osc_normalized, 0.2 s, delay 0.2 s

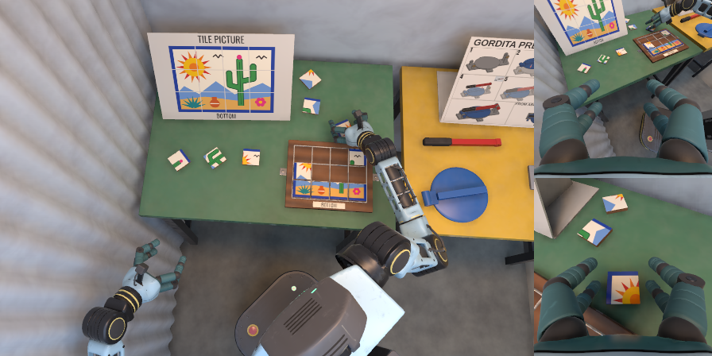R 393 -555 41, 71 -26 -66, -34 -94 0, 66, tips 19 -41 131, 19 41 131, -19 41 131, -19 -41 131. L 414 114 265, 21 -79 -57, -97 -26 0, 61, tips 19 39 131, 19 -38 131, -19 -39 131, -19 39 131. Base. Camera 155 32 1368, 20 -20 -96, -70 -72 0

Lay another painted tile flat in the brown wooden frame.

[-0.001, -0.001, -0.047, 0.000, 0.000, 0.000, -0.17, 0.000, 0.019, 0.000, 0.000, -0.020, 0.000, 0.000, -0.020, 0.000, 0.000, 0.020, 0.000, 0.000, 0.000, 0.000, 0.000, 0.000, 0.000, -0.10, 0.000, 0.000, 0.000, 0.000, 0.000, 0.000, 0.000, 0.000, 0.000, 0.000, 0.000, 0.000, 0.000, 0.000, 0.000]
